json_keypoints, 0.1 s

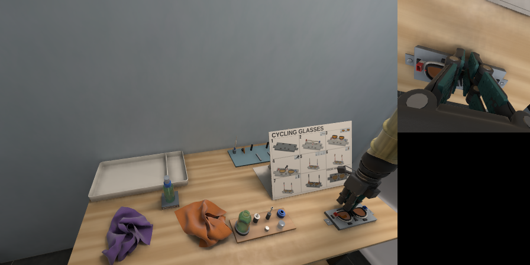R 578 -554 45, -5 -1 -100, 29 -96 0, 10. Base. Camera 137 7 677, 81 7 -59, 9 -100 0
{"arm": {"points": [583.9, -553.1, 164.8, 574.1, -540.2, 44.9, 582.7, -568.4, 44.9]}, "base": [0.0, 0.0, 0.000]}

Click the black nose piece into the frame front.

{"arm": {"points": [583.1, -553.6, 163.2, 574.6, -545.1, 43.4, 580.6, -564.7, 43.3]}}
